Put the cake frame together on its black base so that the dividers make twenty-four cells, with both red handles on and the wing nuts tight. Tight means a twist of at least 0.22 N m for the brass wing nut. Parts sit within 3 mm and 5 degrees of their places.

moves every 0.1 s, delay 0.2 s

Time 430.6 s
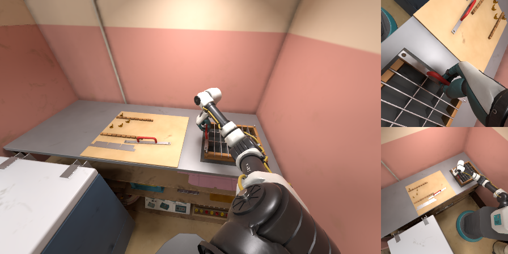C540 R527632403548588504413547511000t516545622i523553624m506550624r490543556l478541551e552596329 E455538

R501500498502499498500
R500500497502499498500
R500500497
R500499498501499499500
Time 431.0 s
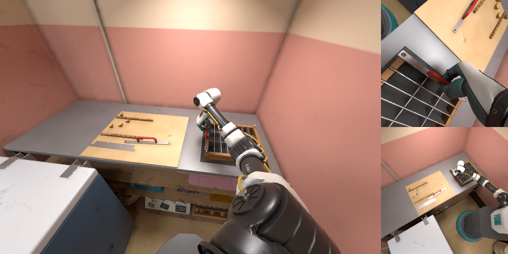C540 R527632403550586506414549511000t516545622i523553624m506550624r490543556l478541551e552597329 E455538

hold
hold
hold
hold
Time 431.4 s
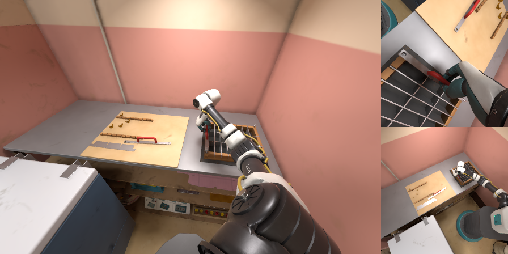C540 R527633403551586508414550511000t516545622i523553624m506550624r490543556l478541551e552598328 E455538

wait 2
R500498498501500500500
R501498497502499499500
R501500498
R500502499501500500500
R498502499
R498500497
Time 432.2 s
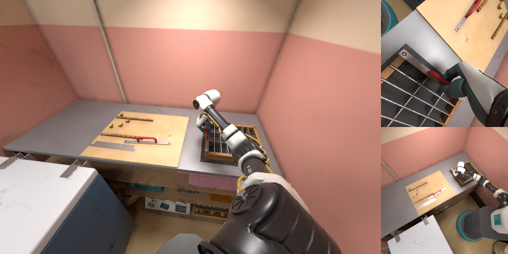C540 R528633402552585510415551511000t516545622i523553624m506550624r490543556l478541551e554598328 E455538

R499499497
R501499497
R502499498
R502499499
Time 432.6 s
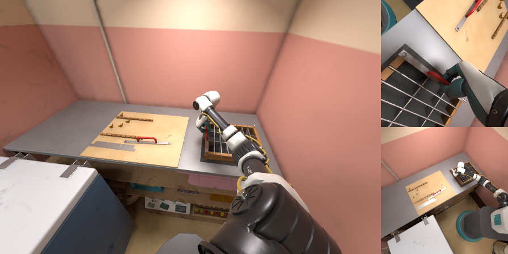C540 R527634402552585510414550511000t516545622i523552624m506550624r490543556l478541551e554598327 E455538

R501498500
R500498501
R498498500
R497499499
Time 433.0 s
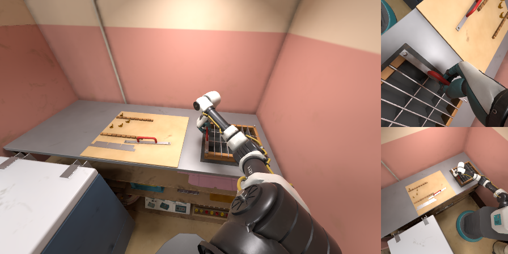C540 R528635402552585510414550511000t516545622i523553624m506550624r490543556l478541551e555598327 E455538

R498499497
R499499496
R500500497t501512495
R500500499
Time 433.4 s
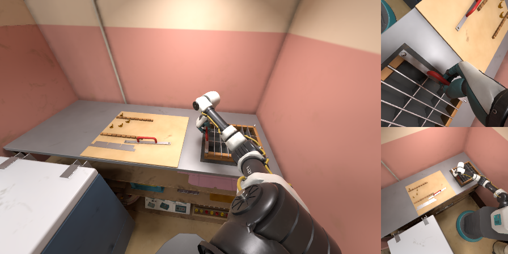C540 R528635403552585510414551511000t516545622i523552624m506550624r490543556l478541551e553599327 E455538

hold
R500499499
hold
hold
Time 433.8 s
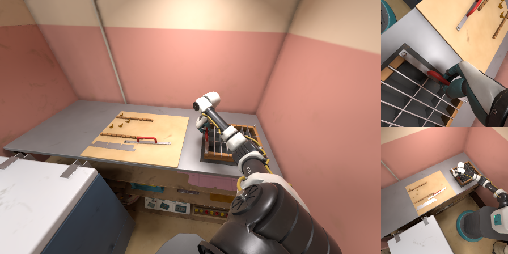C540 R528635402552585510414551511000t516545622i523552624m506550624r490543556l478541551e554599327 E455538

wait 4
R500499498
R501500498501500499500
hold
R500499499i498493497
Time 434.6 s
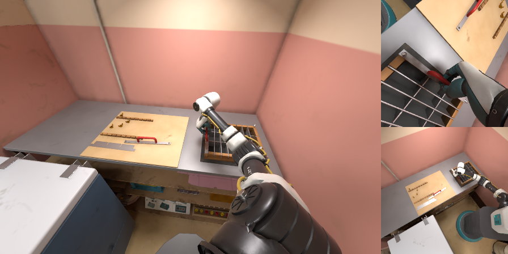C540 R528636402552585510414551511000t516545622i523552624m506550624r490543556l478541551e554599327 E455538

hold
hold
hold
hold
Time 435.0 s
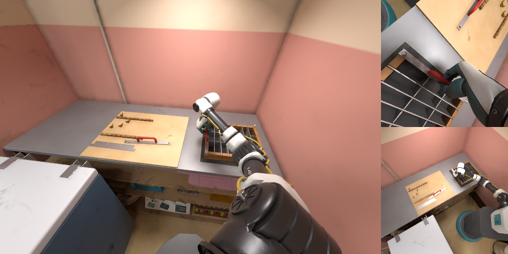C540 R528636402552585510415551512000t516545622i523552624m506550624r490543556l478541551e554599327 E455538

Rt501508497i499495498m499496498r500501499l500501499
Rt500499500i500499500m500499500r500501498
Rt499497501i501501501m500501501r500500501l500500501
Rr500499503l501499503
Rr500498504l501498503
Ri500499500r500499503l501499503
Rt500499500i499500499m500501500
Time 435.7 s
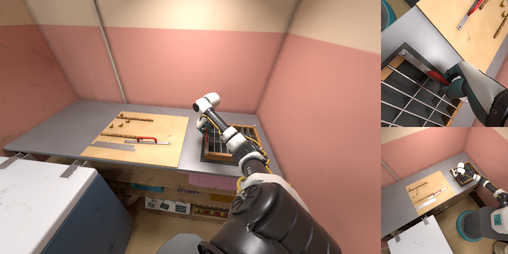C540 R528636402552585510415551512000t515542623i524554625m506551625r490543556l478542551e554599327 E455538

Rt499494501i500505500m500507501r500499504l500500502
Rt499488501i500511500m500513501r500499505
Rt500487501i500512501m500513501r500500504l501498504
Ri500508500r500500502
